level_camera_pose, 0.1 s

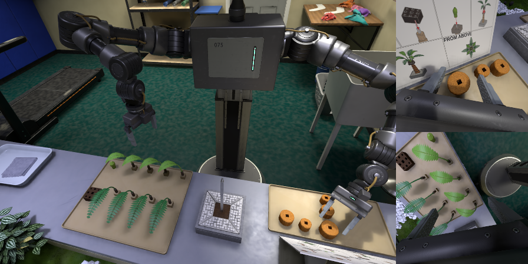R -256 574 649, 0 100 0, 55 0 84, 110. L 425 768 352, -59 66 -47, -63 0 78, 70. Base. Camera 845, -4 66 75, 100 7 0
R436644412500600500555500584110 L606692338441566453437500578070 B500500500

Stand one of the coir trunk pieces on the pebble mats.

L606693338
